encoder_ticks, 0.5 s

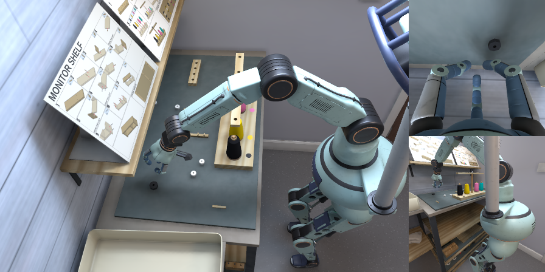R joints -8 38 81 -16 28 -36, 681 69 968, 46 -5 -89, 50 84 21, 26, tips 0 -21 147, 18 11 146, -19 11 146. Torso joints 283. Base. Camera 374 771 2053, 10 -61 -79, -100 -6 -8
1956,2483,2965,1866,2368,1633,26,0,-21,147,18,11,146,-19,11,146,283,0,0,2048

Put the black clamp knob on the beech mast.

1923,2603,2852,1774,2321,1760,26,0,-21,147,19,11,147,-19,11,147,283,0,0,2048
